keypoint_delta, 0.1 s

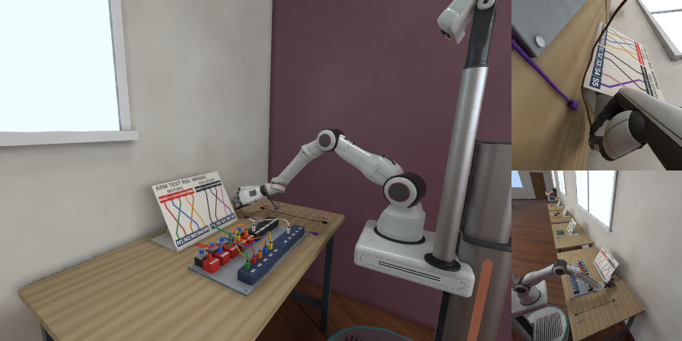R -103 493 1393, -52 61 60, -81 -12 -58, 0, tips 18 52 176, 26 79 178, 9 62 91, -14 59 81, -31 59 73. Base. Camera 533, 0 19 98, 100 -2 0

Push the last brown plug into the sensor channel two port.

R516446485501508492499502496t505522493i501478491m500502498r499502499l500500500 B500500500
